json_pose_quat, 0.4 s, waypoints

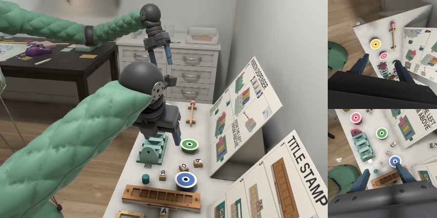R 696 -383 171, 27 34 -90, 84 -55 5, 74. L 793 98 205, 17 -39 -90, 63 -66 41, 74. Base. Camera 588 -900 549, 18 85 -49, 98 -20 1
{"right": {"position": [0.696, -0.383, 0.171], "rotation": [0.087, -0.855, -0.468, -0.208], "gripper": 0.074}, "left": {"position": [0.793, 0.098, 0.205], "rotation": [0.220, 0.911, 0.348, 0.010], "gripper": 0.074}, "base": [0.000, 0.000, 0.000]}

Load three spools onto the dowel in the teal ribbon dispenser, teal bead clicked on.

{"right": {"position": [0.724, -0.367, 0.148], "rotation": [-0.017, -0.788, -0.610, -0.080]}, "left": {"position": [0.767, 0.080, 0.166], "rotation": [0.159, 0.963, 0.178, 0.124], "gripper": 0.073}}
